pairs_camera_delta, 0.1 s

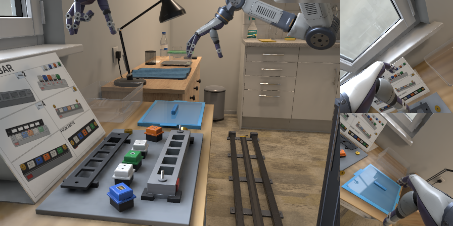R 133 -223 1213, 0 96 28, -99 -4 13, 96, tips 15 -12 123, 21 106 124, 4 106 125, -13 107 122, -28 104 102. L -220 -237 910, 0 96 28, 99 4 -13, 96, tips 15 12 123, 24 -105 124, 6 -106 125, -10 -40 74, -22 -38 71. Base. Camera 368, 0 -96 -28

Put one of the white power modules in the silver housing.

R: position x=+0 y=+0 z=+0 | L: position x=+0 y=+0 z=+0 thumb thumb_x=+0 thumb_y=+0 thumb_z=+0 index index_x=+0 index_y=+0 index_z=+0 middle middle_x=+0 middle_y=+0 middle_z=+0 ring ring_x=+0 ring_y=+0 ring_z=-6 little little_x=+1 little_y=-1 little_z=-10 | base forward=+0 left=+0 turn_left=+0.0
